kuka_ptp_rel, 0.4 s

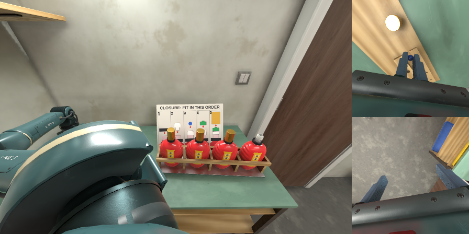R joints -23 125 33 115 -58 82 -140, 377 -298 344, 0 0 -100, 0 100 0, 110. L joints 100 142 -102 74 -97 82 -143, -85 717 121, 0 1 -100, -97 -25 0, 12. Torso joints 442. Base. Head 56 32. Camera 79 74 591, 47 70 -54, 83 -56 0

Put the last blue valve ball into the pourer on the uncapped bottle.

L: PTP_REL {A1 -5.03, A2 2.34, A3 6.27, A4 19.70, A5 2.24, A6 5.31, A7 15.27}
L: GRIP(9.1)
